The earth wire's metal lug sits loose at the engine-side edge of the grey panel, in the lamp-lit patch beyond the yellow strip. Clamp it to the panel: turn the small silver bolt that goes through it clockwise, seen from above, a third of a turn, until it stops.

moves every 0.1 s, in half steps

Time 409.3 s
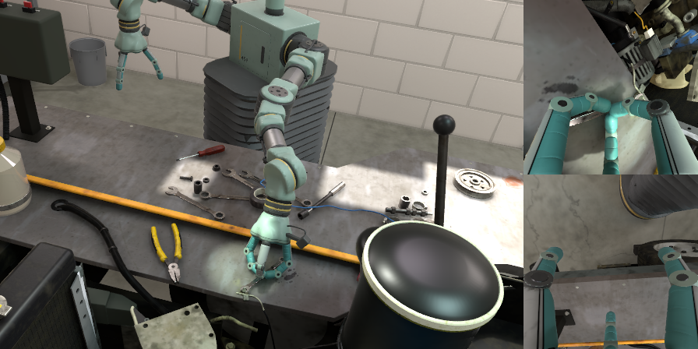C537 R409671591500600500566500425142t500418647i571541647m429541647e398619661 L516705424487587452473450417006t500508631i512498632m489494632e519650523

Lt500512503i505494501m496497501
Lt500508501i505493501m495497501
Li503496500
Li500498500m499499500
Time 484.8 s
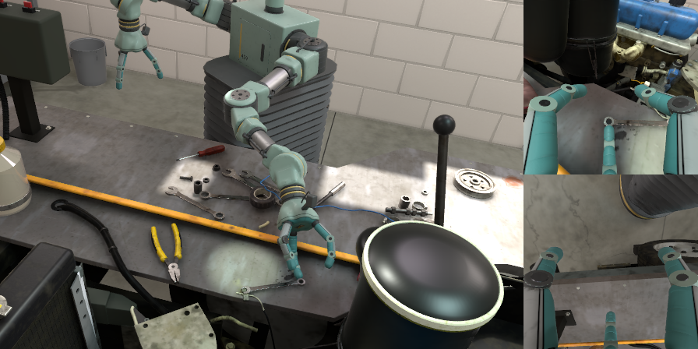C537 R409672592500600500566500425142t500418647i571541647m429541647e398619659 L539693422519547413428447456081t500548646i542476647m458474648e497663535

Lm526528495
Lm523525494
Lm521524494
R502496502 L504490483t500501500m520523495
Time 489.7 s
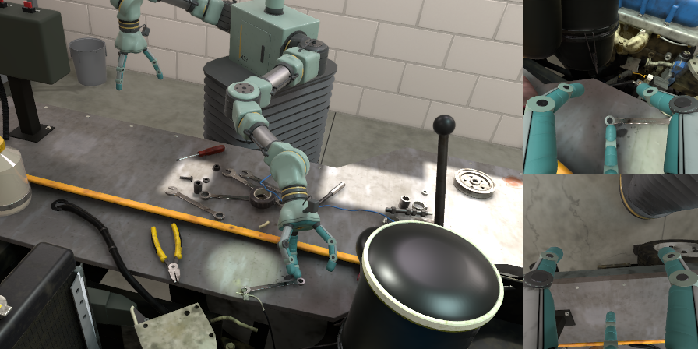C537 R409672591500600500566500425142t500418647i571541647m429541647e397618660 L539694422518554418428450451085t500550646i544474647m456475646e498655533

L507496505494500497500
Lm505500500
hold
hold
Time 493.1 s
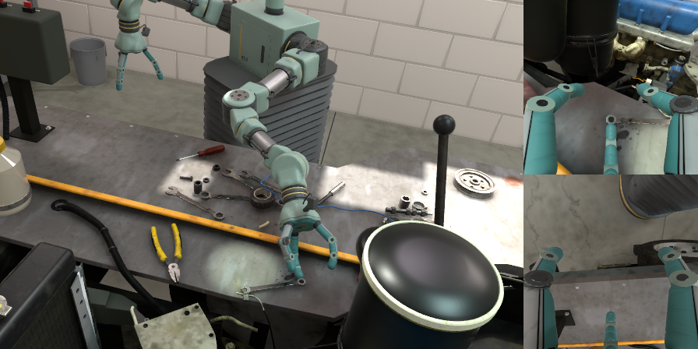C537 R409672591500600500566500425142t500418647i571541647m429541647e397619660 L540693422518546413427448456084t500551646i544474647m458477647e496662535

L503496492494500499500m507506499
L505496489m506506499
L504498487494500499500m506505500
hold
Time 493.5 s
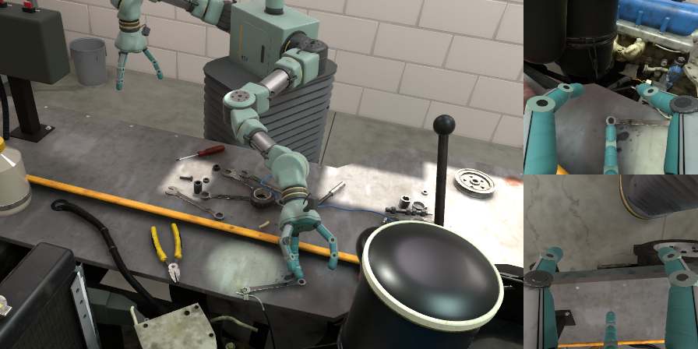C537 R409672592500600500566500425142t500418647i571541647m429541647e397619661 L540693422518546413427447457086t500551646i544474647m456475646e497662535

L504500487
hold
hold
hold
L506500487490498499500
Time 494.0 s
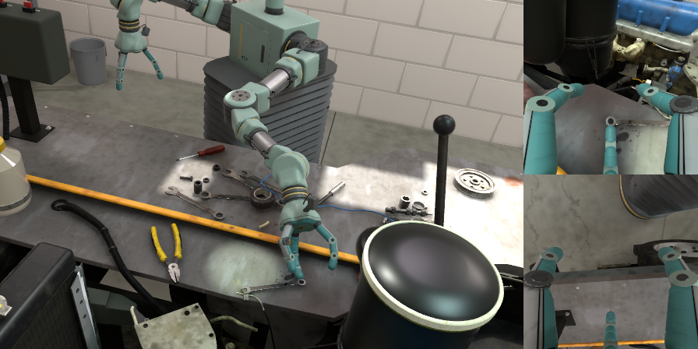C537 R409672592500600500566500425142t500418647i571541647m429541647e397619661 L540693421518546413427448457087t500551646i544474647m455474646e497662535

L508500483488498498500
L509502479486498498500
L509502477
L509504477488498498500m511509501
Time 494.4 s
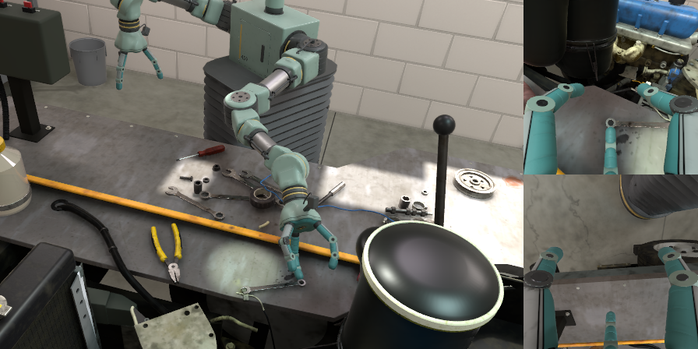C537 R409672592500600500566500425142t500418647i571541647m429541647e397619660 L540692421519544412427447458089t500551646i544474647m452472646e498663535

Lm513509501
Lm514510501
Lm515511501
Lm516512501
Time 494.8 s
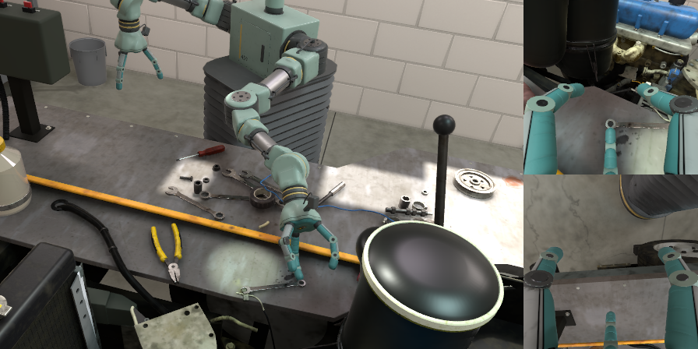C537 R409672592500600500566500425142t500418647i571541647m429541647e398619660 L540692421519544412427447458090t500551646i544474647m451471646e498663534

Lm517513501
L509506479m518513501
L509502477484498498500m519514501
L509500477481498496500m520514500
L509498477m521515500
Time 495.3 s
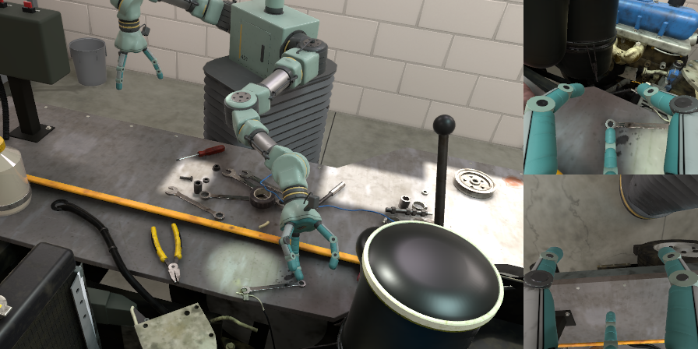C537 R409672592500600500566500425142t500418647i571541647m429541647e398619660 L540691421518544412426447458091t500551646i544474647m450471646e498663534

L509498475481498496500m522516499
Lm523517499
Lm525518499
Lm526519499
Lm527520498
Lm528521498
Lm529522497
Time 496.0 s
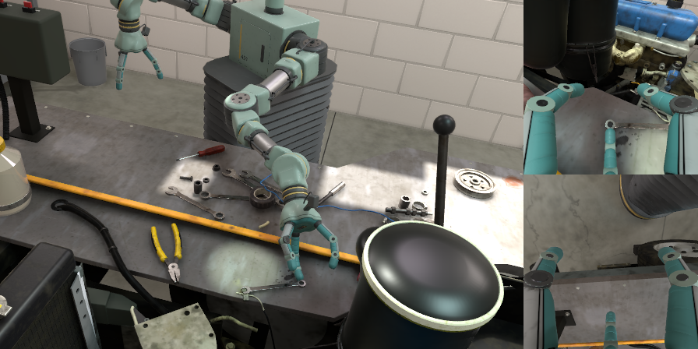C537 R409672592500600500566500425142t500418647i571541647m429541647e398619660 L540691421518543411426446459091t500551646i544474647m450470646e498665535

L510498472479498497500m530522497
L512494468477498495500m531523496
L512492466473498495500m532523496
L513490462471496494500m533524495
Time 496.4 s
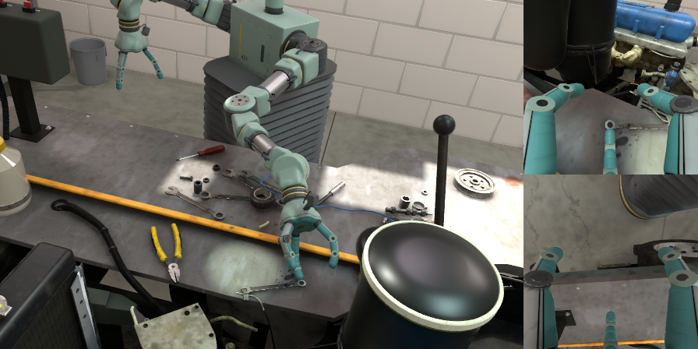C537 R409672592500600500566500425142t500418647i571541647m429541647e398619660 L540691421518540410426446461092t500551646i544474647m449469646e498666535

Lm535526495
Lm537528495
hold
hold
L515494460475496495500m537529494
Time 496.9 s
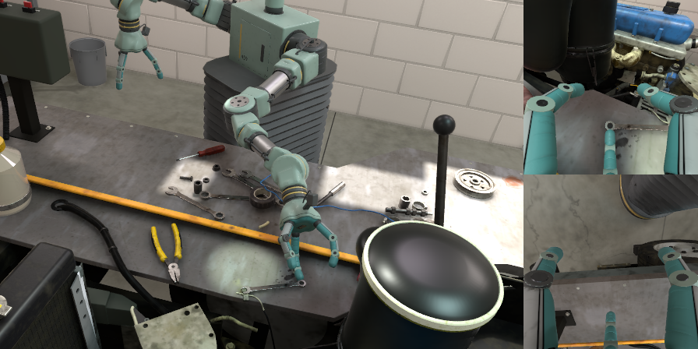C537 R409672592500600500566500425142t500418647i571541647m429541647e398619660 L540690421518539410425446461093t500551646i544474647m448468645e498668535

L516494455471496496500m538529494
L516494453469496494500
L516492453467496494500m538529493
Lm538529493
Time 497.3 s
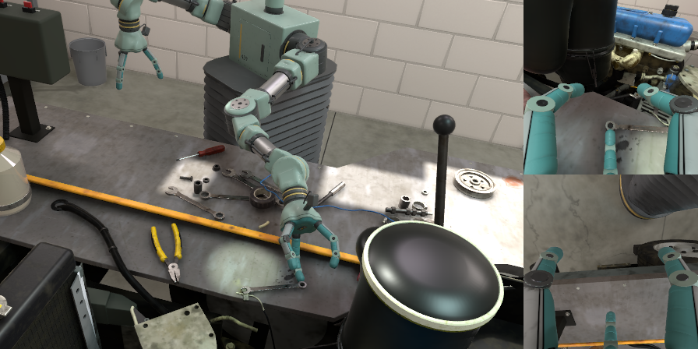C537 R409672592500600500566500425142t500418647i571541647m429541647e398619660 L540690420518537409425445463092t500551646i544474647m448469645e499670535

hold
L515494458
Lm537530493
hold
hold
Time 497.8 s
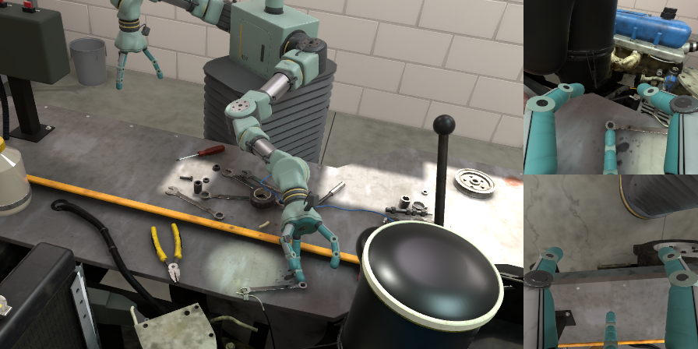C537 R409672592500600500566500425142t500418647i571541647m429541647e398619660 L540690419518536408425445464092t500551646i544474647m449470644e499671535

L512494452473498495500m537530494
L511494446473500495500
L510494442475504495500m536530494
L510494442475504495500
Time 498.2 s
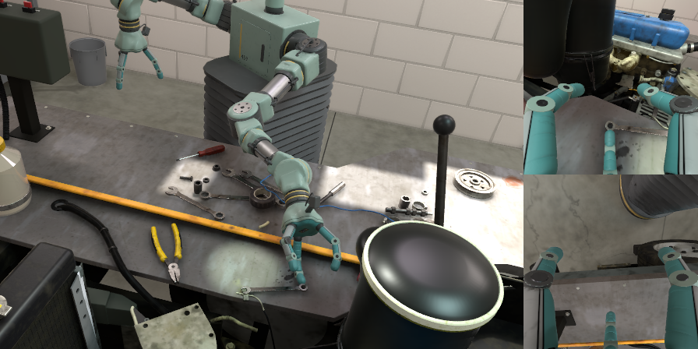C537 R409672592500600500566500425142t500418647i571541647m429541647e398619660 L541690418516535408425444466092t500551646i544474647m449468644e501672534

L509496446
L508498451m537532495
Lm538533496
Lm538534496
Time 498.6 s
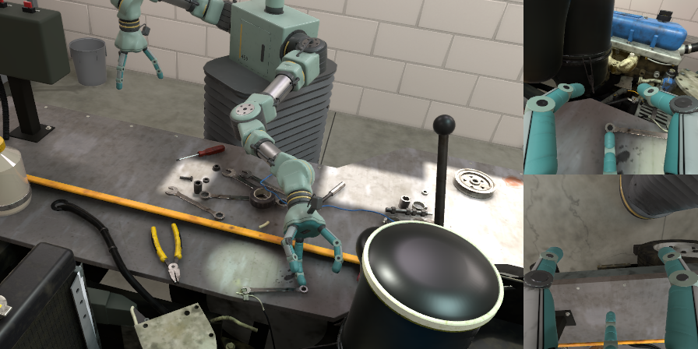C537 R409672592500600500566500425142t500418647i571541647m429541647e398619660 L541689416514535407424444467095t500551646i544474647m445466643e503672533

L503506496500500500500t500502500i502499500m537534497
L501506496
Le496504503
Lm528526494
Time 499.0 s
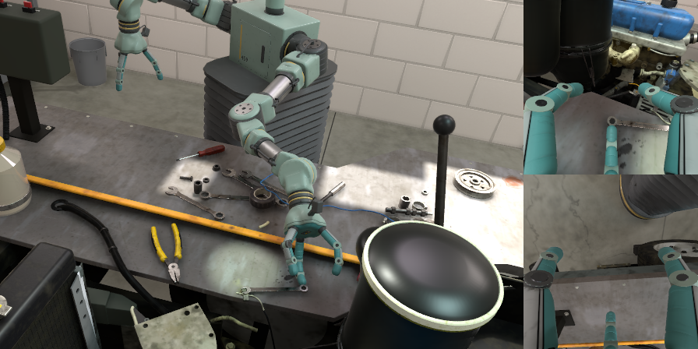C537 R409672591500600500566500425142t500418647i571541647m429541647e398619660 L541692418513541410424446464088t500553646i545474647m455476646e502670533

hold
Lm525523495
Lm522520496
L501494478m520518497
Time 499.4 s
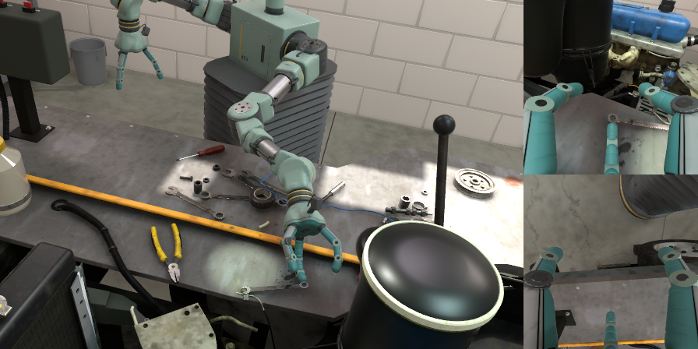C537 R409672592500600500566500425142t500418647i571541647m429541647e397619660 L541691418513539409423446465084t500553646i546473647m460480645e501670534

L503492473486498502500m519517497
L502492469482498500500m518516498
L503490463478498501500m517515499
L505492459476496499500m517515499
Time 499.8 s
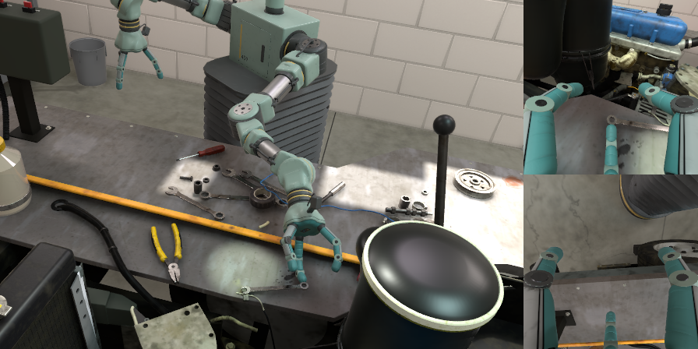C537 R409671592500600500566500425142t500418647i571541647m429541647e397619660 L541690418513537408423445467088t500553646i546473647m457476645e502672534

L506492455476496499500m517516500
L506494451474496499500m519517500
L505494449474496499500m520518501
L505496447471496498500
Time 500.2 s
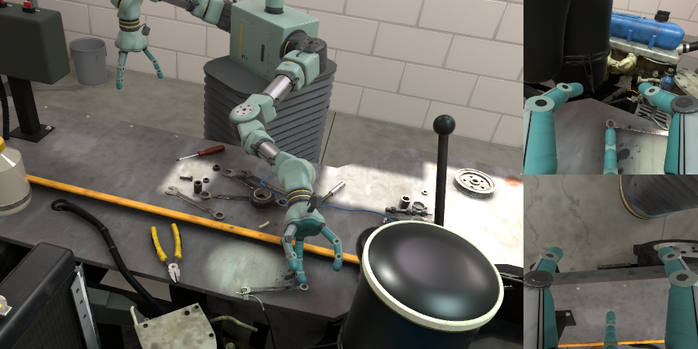C537 R409671593500600500566499425142t500418647i571541647m429541647e398619660 L541689417513534407423444469093t500553646i546473647m451471644e503673533

L507496445471496498500m524521502
L503508494502500500500
L502508498m526523502
hold
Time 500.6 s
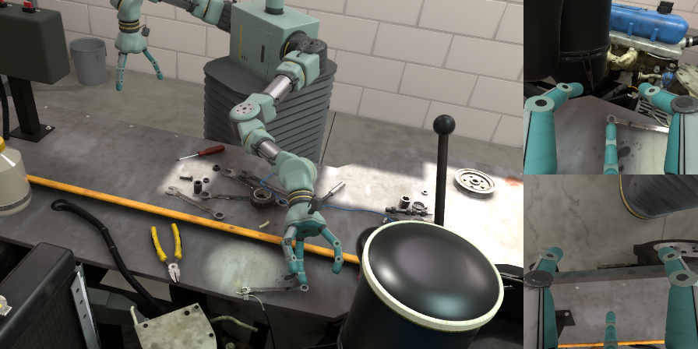C537 R409672591500600500566500425142t500418647i571541647m429541647e398619659 L541691417512540409423446466086t500553646i546473647m459478648e503671533

L501498492488498500500
Lm516514499
R503496504 L502494488m514512499
Lm513511498
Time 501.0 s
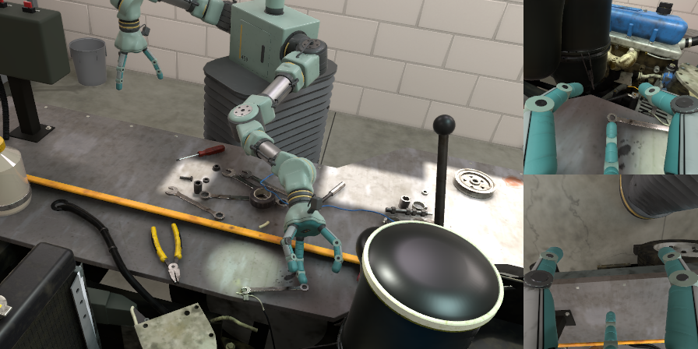C537 R409672592500600500566500425142t500418647i571541647m429541647e397619660 L541690418512538408423445467085t500553646i546473647m460479648e502672534

L502498484m512510498
L503500477m511509498
L502502471m509508499
L504506469490498501500m509508499
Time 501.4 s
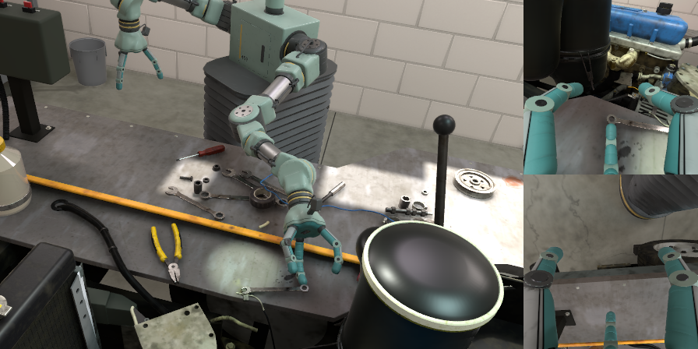C537 R409672592500600500566500425142t500418647i571541647m429541647e397619660 L541691417512538408423445467086t500553646i546473647m458477647e503673533

L504506469m509508500
Lm509509500
Lm508509501
Lm508509502
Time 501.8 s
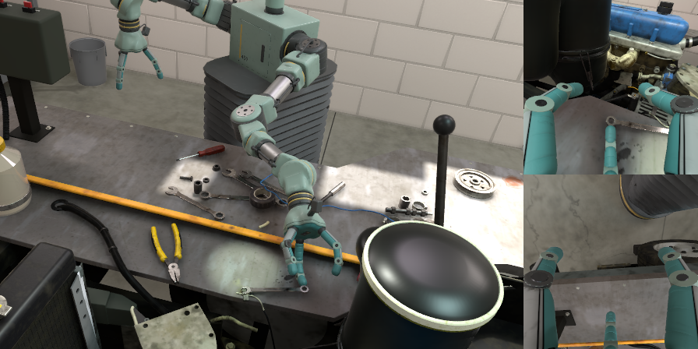C537 R409672592500600500566500425142t500418647i571541647m429541647e398619660 L541691416512538408423445467089t500553646i546473647m456474645e504672533

Lm508509503
Lm509510503
hold
Lm512512502
L503502475486498500500m513513502
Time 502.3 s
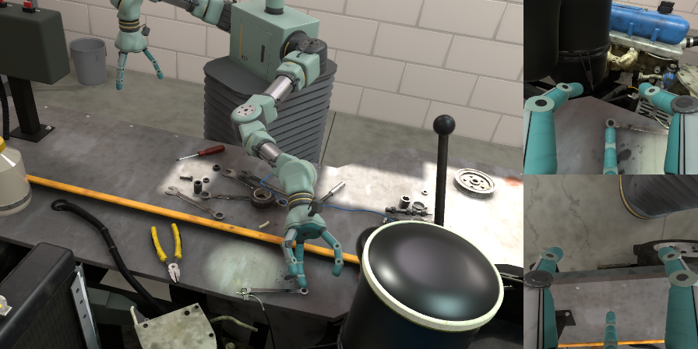C537 R409672592500600500566500425142t500418647i571541647m429541647e398619660 L541691416512538409423445467092t500553646i546473647m451471646e504672532

L502502471
L502500469484500498500m514514501
L502500467m515515501
L501502466482500498500m517517501
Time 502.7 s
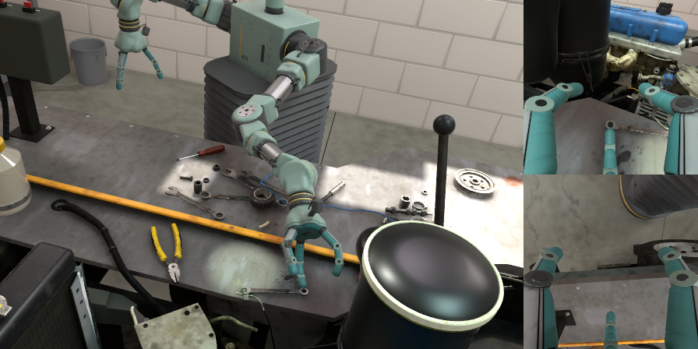C537 R409671592500600500566500425142t500418647i571541647m429541647e398619660 L541690415512538408423445467094t500553646i546473647m449469646e505672532

L501502464
L501502464480498499500m520519501
L503502461m521520501
L501504462m523522501
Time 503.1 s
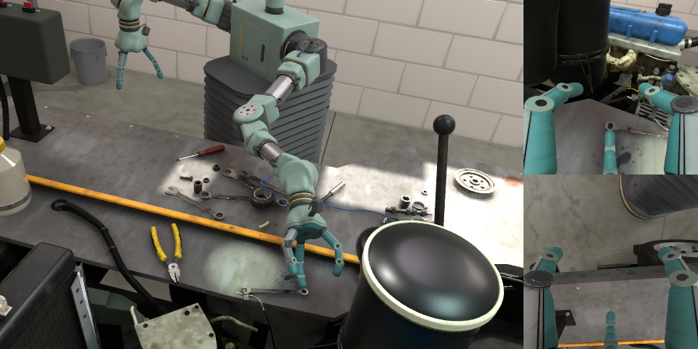C537 R409671592500600500566500425142t500418647i571541647m429541647e398619660 L541690415512538408423446468096t500553646i546473647m447468645e505672532

L503504459m525523501e523520493
L503504459m526524500e523522493
L502504457m528525500e525526493
L502504455478498499500m529527500e527530494
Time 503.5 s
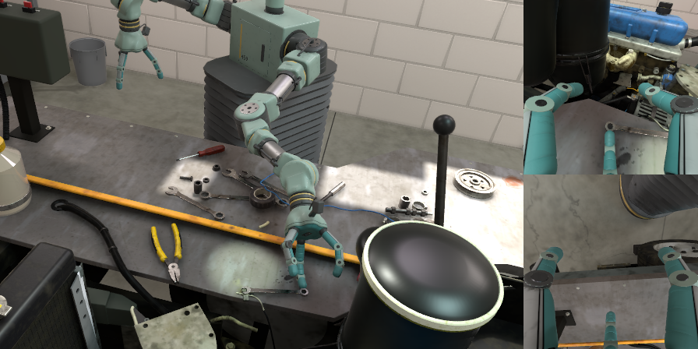C537 R409671592500600500566500425142t500418647i571541647m429541647e398619660 L541690414511539408423445468096t500553646i546473647m447467645e506670531

L502504455m531528499e527532494
L503506494500500500500t500502500i502499500m530529500e496500503
Lm531531499
L503504492t500502500i502499500m528530498
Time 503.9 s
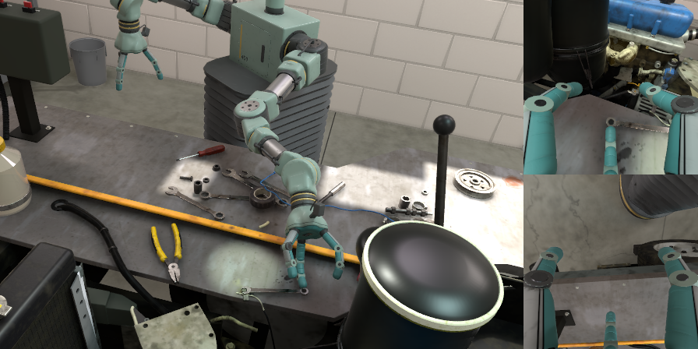C537 R409672591500600500566500425142t500418647i571541647m429541647e398619659 L541692415510545411423447465092t500555646i547473647m454474647e505667530

L500494488486498502500
hold
R502498502 Lm522521497
hold
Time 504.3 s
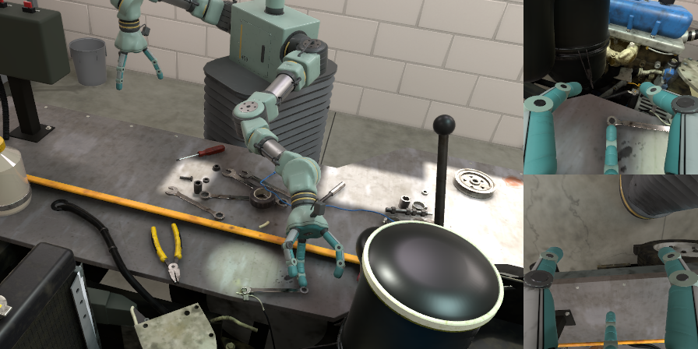C537 R409672592500600500566500425142t500418647i571541647m429541647e398619660 L541691416510544411423447465092t500555646i547472647m455475647e505668531

L498494482m521520497
L499494478486498502500m520519497
L499492474484498500500
L498492470480498501500m519519497
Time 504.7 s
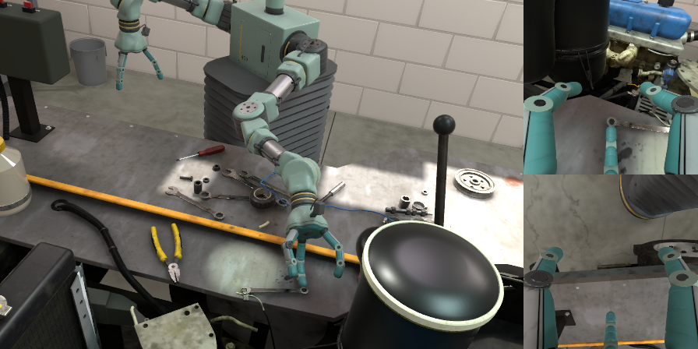C537 R409672592500600500566500425142t500418647i571541647m429541647e397619660 L541691415510542410422447466094t500555646i547472647m452473647e505669531

L500492468480498501500m520519498
hold
hold
R503498496 Lm525522498
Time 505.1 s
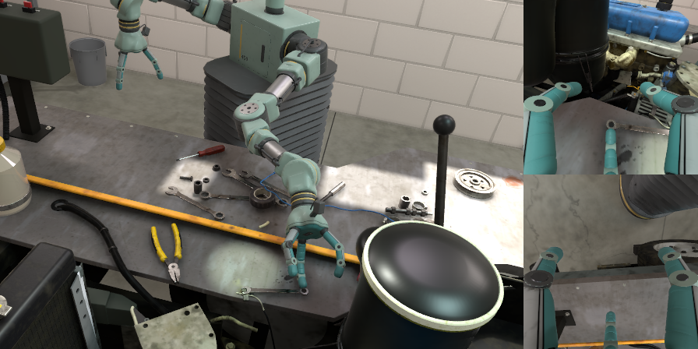C537 R409672592500600500566500425142t500418647i571541647m429541647e398619660 L541690415510541409422446467097t500555646i547472647m449471646e506669531

hold
Lm526523498
Lm527524498
L500496472482498500500
L500494470478498501500m528524498
L500494466476496501500
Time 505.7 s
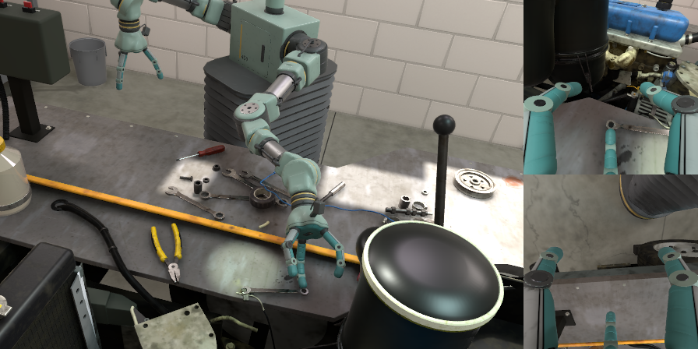C537 R409672592500600500566500425142t500418647i571541647m429541647e398619660 L541690415510541409422446467097t500555646i547472647m449470646e506669531

L499492464476496501500m529525498
L499492462476496501500m531526497
Lm532528497
Lm533529497
hold
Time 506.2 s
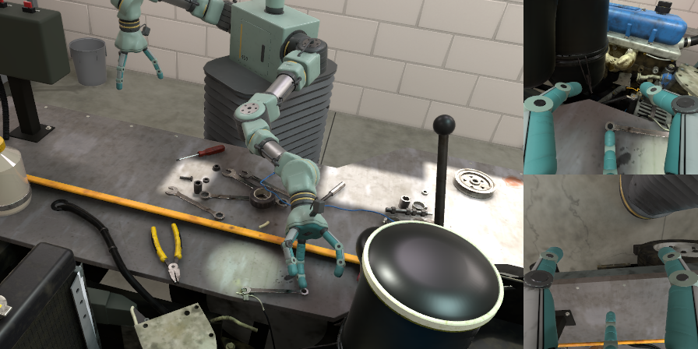C537 R409672592500600500566500425142t500418647i571541647m429541647e398619660 L541690414510540409423446468099t500555646i547472647m447467645e506670531

Lm533530497
hold
L499496464476498499500m533531497
L499494462474498499500
L501494460470498500500m533531496
L500492458467496498500m534532496
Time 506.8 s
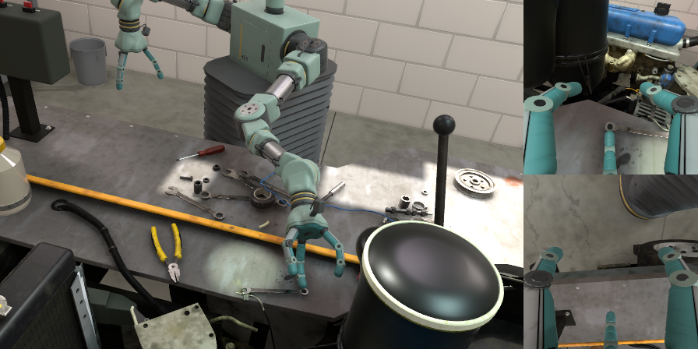C537 R409672592500600500566500425142t500418647i571541647m429541647e398619660 L541689414509538408423445469100t500555646i547472647m446466645e506671531

L501506496502500500500t500502500i502499500m533533497
Lm534535498
hold
hold
